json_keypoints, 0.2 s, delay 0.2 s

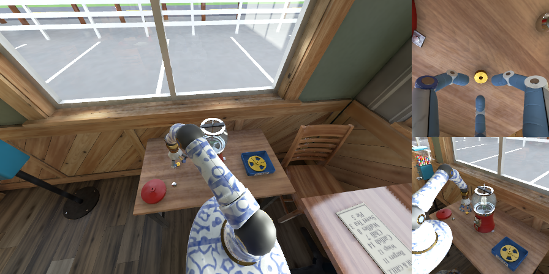R 545 277 39, 0 0 -100, -13 99 0, 44, tips 0 -30 133, 25 15 132, -26 15 133. Base. Head -7 49. Camera 18 142 883, 66 -8 -75, -12 -99 0
{"arm": {"points": [545.1, 276.7, 158.8, 549.5, 245.1, 38.8, 540.9, 308.1, 38.7], "thumb": [0.0, -30.2, 132.6], "index": [25.4, 15.2, 132.4], "middle": [-25.7, 14.7, 132.9]}, "base": [0.0, 0.0, 0.000], "head": [-0.121, 0.849]}

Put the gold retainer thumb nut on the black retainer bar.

{"arm": {"points": [545.8, 276.4, 134.8, 549.6, 245.8, 14.6, 541.0, 309.0, 15.1], "thumb": [0.0, -30.1, 132.6], "index": [24.7, 15.0, 132.0], "middle": [-25.1, 15.1, 132.3]}}
